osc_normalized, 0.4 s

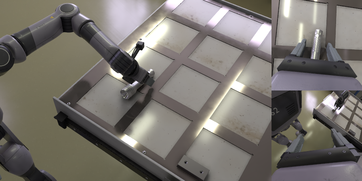R 374 -42 286, -30 72 -62, 70 61 37, 94. L 371 608 29, 5 56 -83, 100 -10 0, 70. Camera 815 -69 939, -36 52 -77, 81 58 1

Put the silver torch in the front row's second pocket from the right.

[0.000, 0.000, 0.000, 0.000, 0.000, 0.000, -1.00, 0.001, 0.006, -0.029, 0.000, 0.000, 0.000, -0.49]
